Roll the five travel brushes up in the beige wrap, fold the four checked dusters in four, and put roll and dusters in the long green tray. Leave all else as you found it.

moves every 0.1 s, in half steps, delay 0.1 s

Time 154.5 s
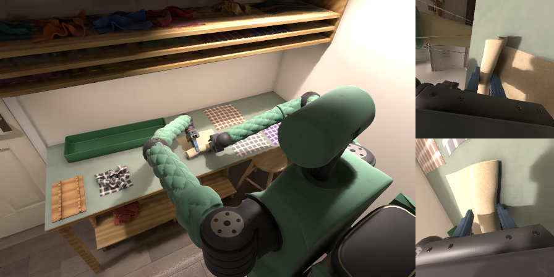C543 R517756509471577557534564431052e647663498 L497756492536557426475582551022e454677415

hold
R500496497500500500497
R500498497
R500498497501500498497
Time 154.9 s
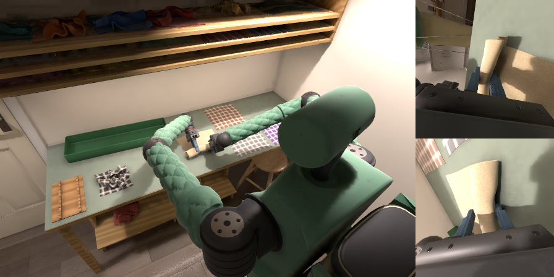C543 R518756509471577557534564431046e647663498 L497756492536557426475582551022e454677415

hold
R498496499500500500500
R500498497500500500497
hold
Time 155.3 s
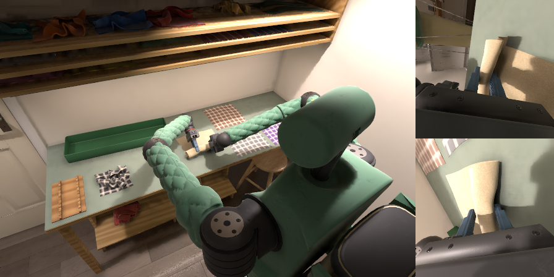C543 R517756509472577558534564431040e646663498 L497756492536557426475582551022e454677415

R500498497500500500497
hold
R500498497500500500497
hold
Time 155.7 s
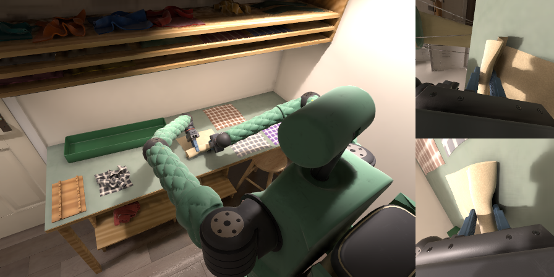C543 R517757509472577557534564431035e646663498 L497756492536557426475582551022e454677415

R500498497500500500497
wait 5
R500498497
hold
hold
hold
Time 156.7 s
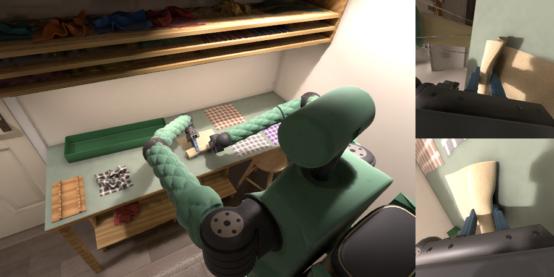C543 R518757508472577557534564431034e646663498 L497756492536557426475582551022e454677415

L500494494500500500515
L501492493500500500523
L501490493
R501498498498500499500 L501490493502500501522
R501498496490500494500e486488504 L500496494513500506500
